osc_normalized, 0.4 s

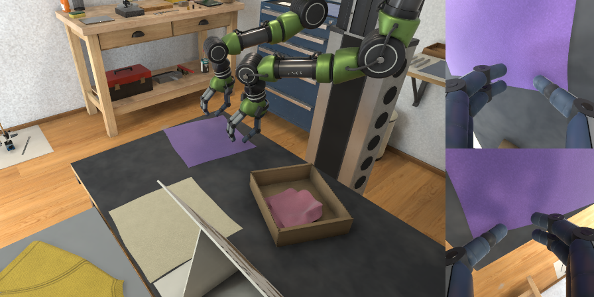R 311 -283 38, 36 -4 -93, 92 -13 36, 29, tips 0 -24 145, 12 22 146, -12 22 146. L 319 -85 38, 40 -8 -91, -89 20 -41, 31, tips 0 25 145, 12 -24 146, -12 -23 147. Base. Camera 826 645 617, -42 -70 -58, -86 51 1

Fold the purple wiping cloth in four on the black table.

[0.108, -0.001, -0.010, 0.018, 0.131, 0.052, 0.57, 0.000, 0.007, 0.007, 0.000, -0.001, 0.008, 0.000, 0.003, 0.006, 0.115, 0.012, -0.010, 0.049, 0.159, 0.101, 0.57, 0.000, -0.029, -0.008, 0.000, 0.023, -0.008, 0.000, 0.020, -0.009, 0.000, 0.000, 0.000]
